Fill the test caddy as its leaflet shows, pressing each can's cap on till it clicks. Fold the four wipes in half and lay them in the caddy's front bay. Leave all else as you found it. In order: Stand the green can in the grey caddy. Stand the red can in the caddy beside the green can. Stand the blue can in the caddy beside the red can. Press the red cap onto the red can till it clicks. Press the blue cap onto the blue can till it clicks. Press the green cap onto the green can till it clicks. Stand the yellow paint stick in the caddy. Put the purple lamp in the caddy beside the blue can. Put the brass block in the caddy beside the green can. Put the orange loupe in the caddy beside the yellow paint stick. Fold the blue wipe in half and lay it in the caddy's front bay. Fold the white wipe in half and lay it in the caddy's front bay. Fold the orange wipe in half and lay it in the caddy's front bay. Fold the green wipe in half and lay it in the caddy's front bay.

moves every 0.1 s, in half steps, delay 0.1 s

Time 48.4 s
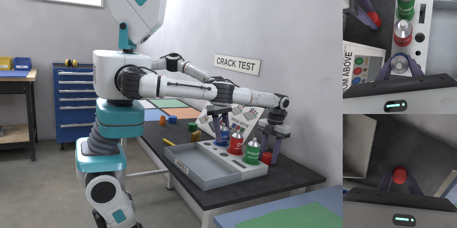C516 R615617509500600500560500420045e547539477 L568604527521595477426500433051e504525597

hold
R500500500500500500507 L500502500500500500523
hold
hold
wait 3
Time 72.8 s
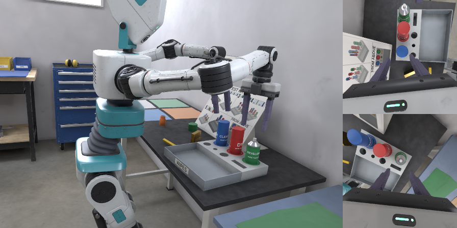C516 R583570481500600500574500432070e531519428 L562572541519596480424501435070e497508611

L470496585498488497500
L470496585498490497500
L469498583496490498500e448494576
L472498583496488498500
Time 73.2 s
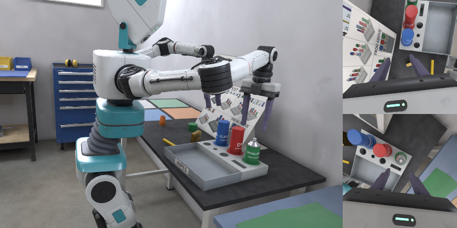C516 R583570481500600500574500432070e531519428 L556571559524595479430501429070e486507630

R500500503 L472496583498488497500
R492500516 L470496585498490497500
R485500532 L470496585496490498500
R477500551 L470496585496490498500
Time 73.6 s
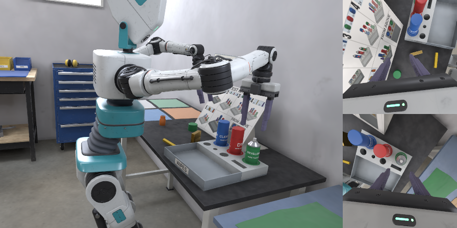C516 R581570484500600500573500432070e532518429 L549570578528593478436501423070e472509645

R472500565 L470496585498488497500
R468500576 L472496583498488497500e429512543
R465500581 L472496583498490497500e430514537
R463500582 L474498584498488497500e433522535
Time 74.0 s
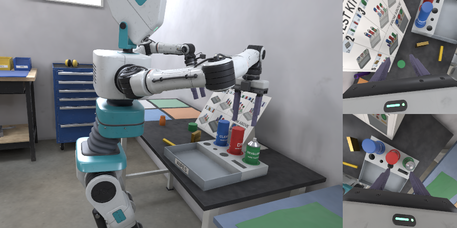C516 R575571499500600500574500432070e536517437 L542569597533592478443501418070e456512655

R464500584 L480500584498488497497e437522529
R464502584 L494504583496486495500e448520521
R465502581 L510508584495484494500
R465500581 L523512584497484492500
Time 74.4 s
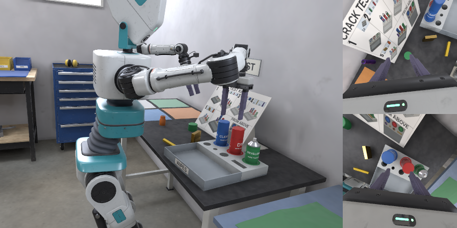C516 R567571517500600499573499432070e541514449 L540569615539590479452500412068e444517660

R464500584e513484561 L531514585498484491495
R464500584 L536514584498482491500
R465500581 L536516584497482490495
R465502581 L536516584497482490500
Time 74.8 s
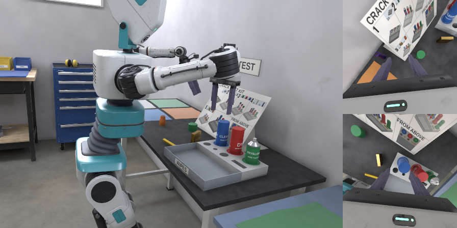C516 R559571535500600500573499432070e543511464 L546572634547587482463500407057e441522661

R466502583 L534516582498482491495
R466506583 L537520576498484491500
R469510583 L538528562498486491500
R473514582 L537538534499490496500
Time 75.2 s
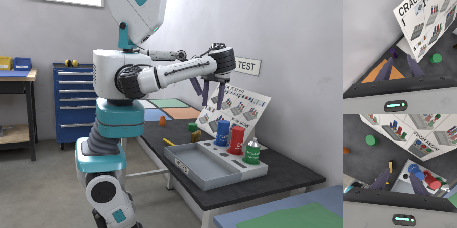C516 R551572554500600499573500432070e543510482 L554577651554583486475500403052e443525662

R476518583502502499503 L536544510500496497500
R476522583 L530540497e523504494
R479526583500502500500 L520528497
R480528584 L512512499
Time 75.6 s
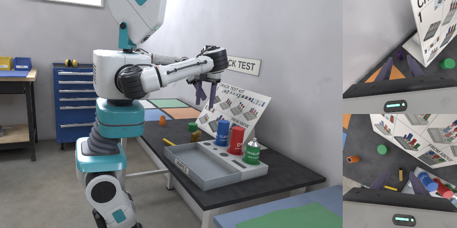C516 R545576572500600499573500431070e539513500 L561586654556582487478500403052e449527660

R480528584502502499500
R482530580
R483534575502502499500
R487546558
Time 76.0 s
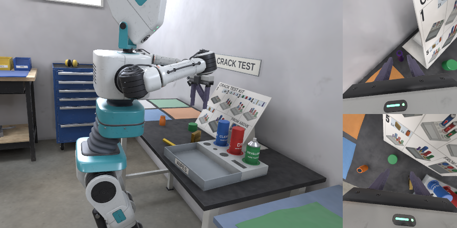C516 R541583590500600499572500430073e531518518 L562587653556582487478500403052e449527660

R491558540
R496566521
R501564507
R503550500
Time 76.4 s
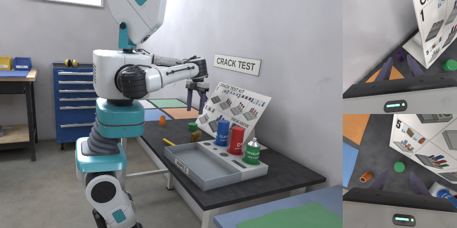C516 R539596597500600499571499430073e528526524 L562587653556582487478500403052e449527660

R500536500
R500518500
R500504500
hold
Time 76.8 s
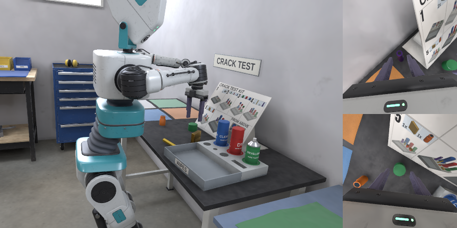C516 R539602598500600499571500430073e528529524 L562587653556582487478500403052e449527660

hold
R500506500 L504508499
R500512500 L509514498500498500497
R500520500500502500500 L515522496
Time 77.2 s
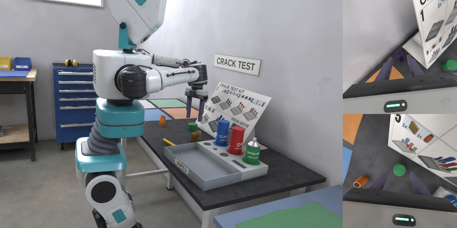C516 R539603597500600500571500430073e529529524 L563588653556582487478500402052e450527660

R500524500 L519528495
R500528500 L522534493
R501530502503500500497 L523534494500500500497
R500530500 L523534494
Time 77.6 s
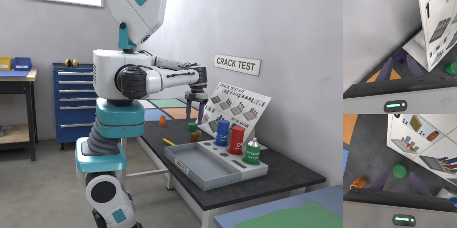C516 R539608598500600500571500429073e529532524 L567594652556582488478500402047e455530659

R500528500 L525532496500500500500
R498526501 L522530495
R498524501 L518528496
R500516500 L513520497
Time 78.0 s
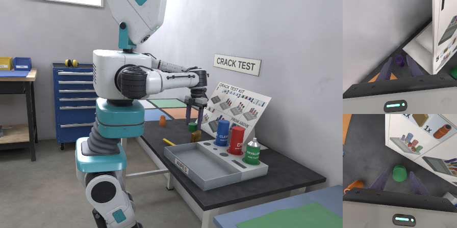C516 R539615598500600501571501429070e529536524 L572601651556582487478500402047e461533656

R500510500 L510514497
R500506500
L500502500
hold
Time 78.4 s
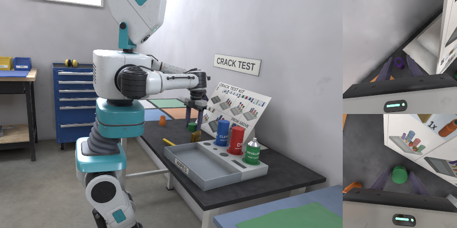C516 R539617598500600501571501429070e529536524 L574604650556582487478500402047e462534656

hold
R500500500500500500497 L500500500500500500497
hold
hold
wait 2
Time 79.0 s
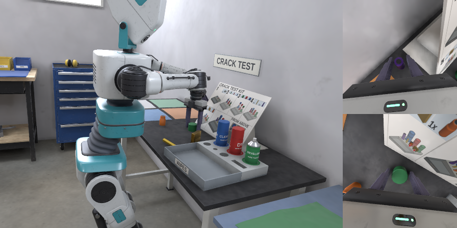C516 R539617598500600501571501429067e529536524 L574604651556582488478500402044e462534656

R500500500500500500497 L500500500500500500497
hold
R500500500500500500497 L500500500500500500497
hold
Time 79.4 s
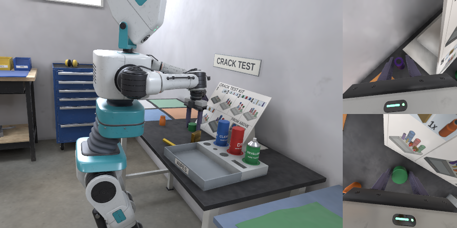C516 R539617598500600501571501429061e529536524 L574604650556582488478500402038e462534656

R500500500500500500497 L500500500500500500497
hold
R500500500500500500497 L500500500500500500497
hold
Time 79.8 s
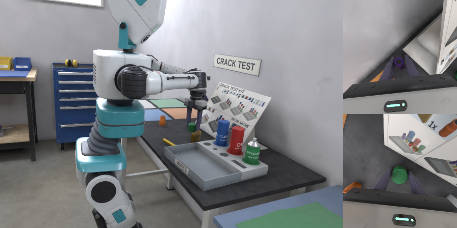C516 R539617598500600501571501429055e529536524 L574604650556582487478500402032e462534656

R500500500500500500497 L500500500500500500497
hold
R500500500500500500497 L500500500500500500497
hold
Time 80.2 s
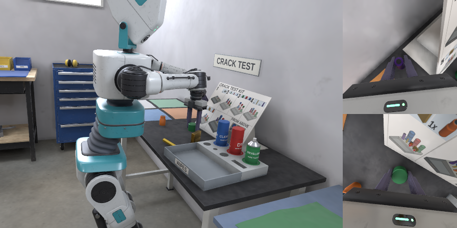C516 R539617598500600501571501429051e529536524 L574604651556582488478500402027e462534656

L500500500500500500497
R500500500500500500497
hold
hold
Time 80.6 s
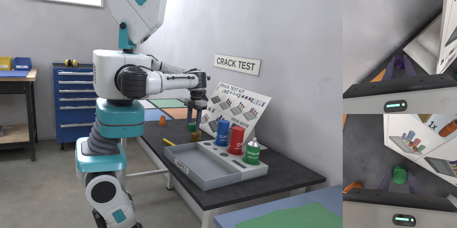C516 R539617598500600501571500429049e529536524 L574604651556582488478500402026e462534656

hold
R500484500
R500464500
R500446500
